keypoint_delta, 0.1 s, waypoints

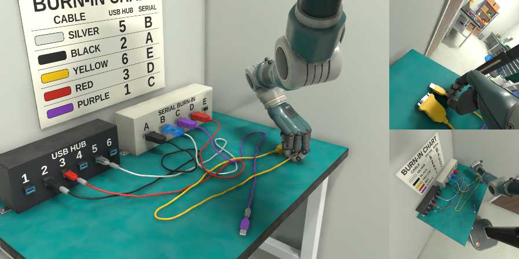R 255 471 919, 1 100 0, 67 0 -74, 11, tips 15 32 125, 24 57 126, 7 58 125, -10 40 66, -22 39 60. Base. Camera 486, 0 40 92, 100 0 0

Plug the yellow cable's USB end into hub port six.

R499502500506500493492500508t502518494i498492497m499492496r500500498l501500498 B500500500
